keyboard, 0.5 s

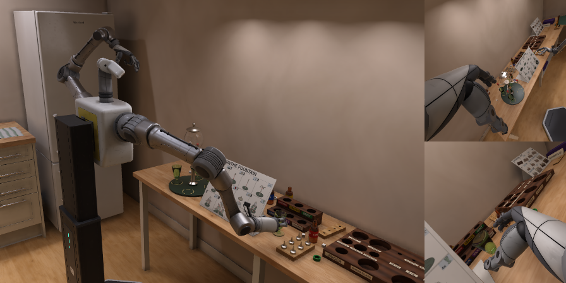R 311 863 1548, 29 34 89, 95 0 -31, 81, tips 11 2 134, 25 99 136, 7 99 135, -11 44 71. L -491 258 2156, 3 98 -18, -99 0 -14, 99, tips 9 6 133, 26 -109 135, 7 -109 135, -11 -44 72. Base. Camera 1782, 1 30 95, 100 -3 0

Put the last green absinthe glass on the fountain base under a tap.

R> d18 f1 s6 e1
